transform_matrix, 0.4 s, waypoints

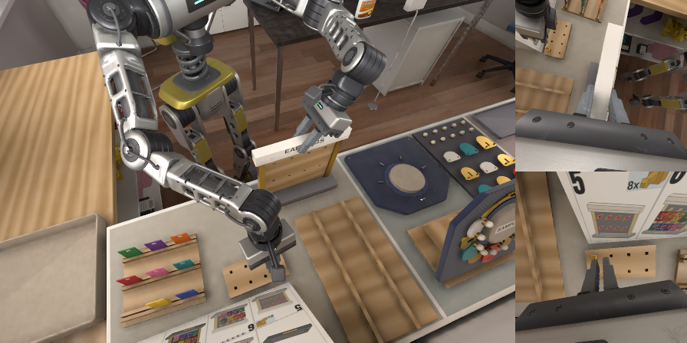R 608 -331 895, 25 -11 -96, -36 -93 1, 9. L 500 -98 1047, -24 -44 -86, -87 49 0, 26. Base. Camera 677 -439 1491, -38 40 -83, 76 65 -3
right matrix: 0.899 -0.360 0.250 0.608 -0.344 -0.933 -0.106 -0.331 0.271 0.009 -0.962 0.895; gripper: 0.009
left matrix: -0.424 -0.872 -0.244 0.500 -0.754 0.489 -0.439 -0.098 0.502 -0.002 -0.865 1.047; gripper: 0.026
base: 0.000 0.000 0.000

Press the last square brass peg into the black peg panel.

right matrix: 0.856 -0.484 0.182 0.627 -0.473 -0.875 -0.100 -0.318 0.207 -0.001 -0.978 0.889
left matrix: -0.421 -0.874 -0.243 0.500 -0.759 0.486 -0.433 -0.097 0.497 0.002 -0.868 1.042; gripper: 0.000
